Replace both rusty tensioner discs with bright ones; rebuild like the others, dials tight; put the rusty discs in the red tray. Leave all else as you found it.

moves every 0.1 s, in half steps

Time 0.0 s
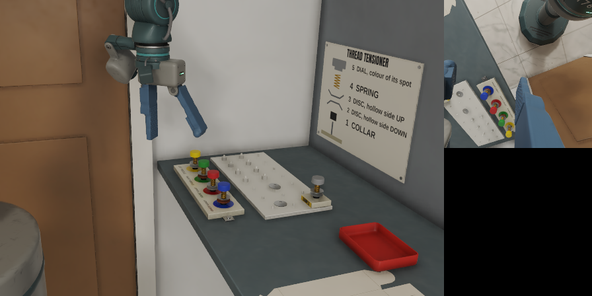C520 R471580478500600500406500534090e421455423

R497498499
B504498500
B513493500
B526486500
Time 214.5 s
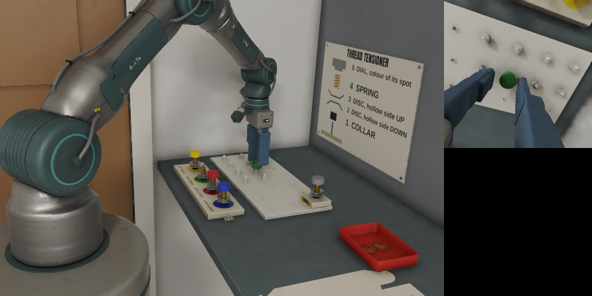C520 R529626566500600501465500594040e481512498

R496522499
R497514497
R500506494
R501498492
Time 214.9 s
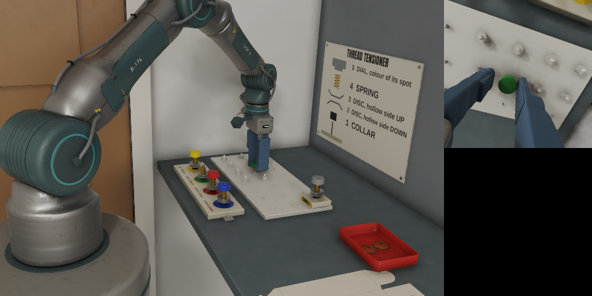C520 R529630566500600501465500594040e482513499

hold
R499496497
hold
R498498499500500500460
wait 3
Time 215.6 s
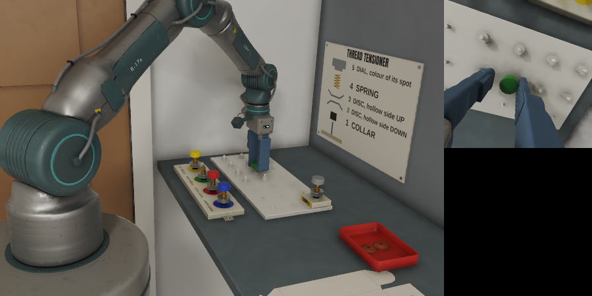C520 R529629565500600501465500594040e482513499

hold
hold
hold
hold
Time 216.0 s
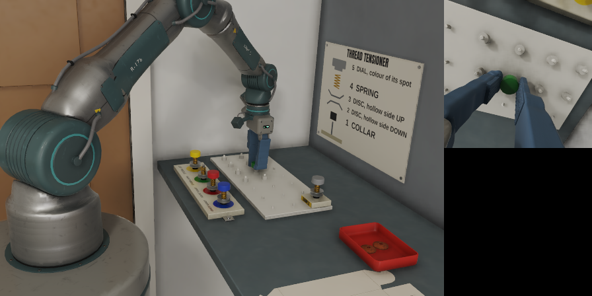C520 R529629565500600501465500594027e482513499

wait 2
R497494497
R497490497
R498484499
R498478499
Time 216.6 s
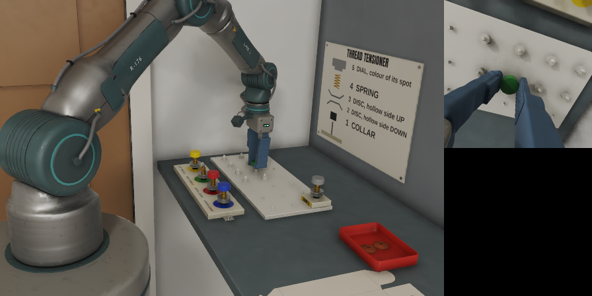C520 R529628565500600501465500594027e482512498

R498476499
R498480499
R498486499
hold
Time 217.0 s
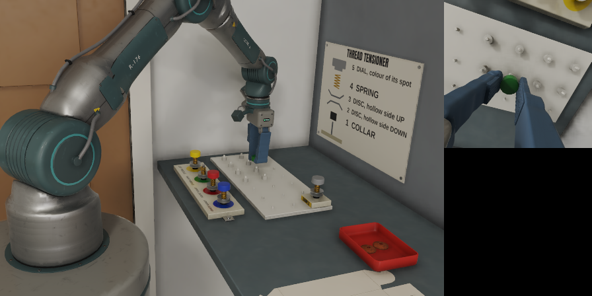C520 R529624565500600501465499594027e481511497

hold
hold
R489494494
R479490488
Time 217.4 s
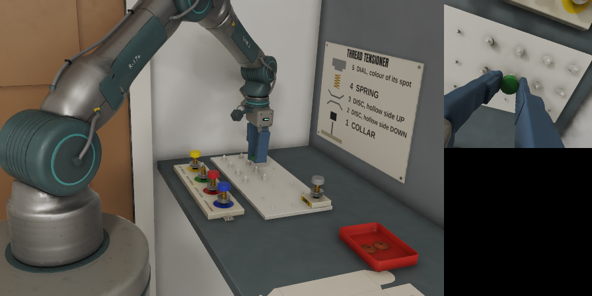C520 R528624565500600501465499594027e481510497

R457484478498494499500
R438480471498486499500
R424478464500466500500
R420478459500446500500
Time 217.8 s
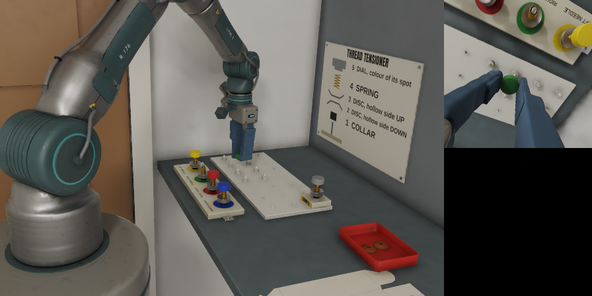C520 R515620558501600501448500586027e474501493

R417480456499426502500
R417480455499412502500
R419484454499408501500
R427488455498412501500
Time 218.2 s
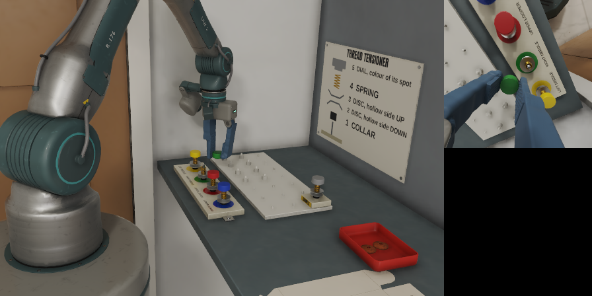C520 R497617549501600501407501538027e464491485

R442498464498428501500
R458506473499448503500
R477510484498472502500
R491508493500490500500
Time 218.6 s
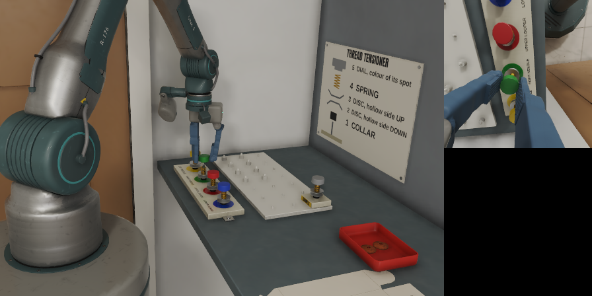C520 R490619544500600500400500506027e459487482

R498504498500498500500
hold
hold
R498502500
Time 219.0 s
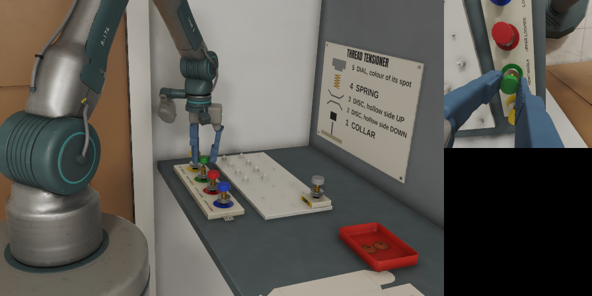C520 R490619544500600500400500505027e459487482

R498506502
R498508502
R500508500
hold
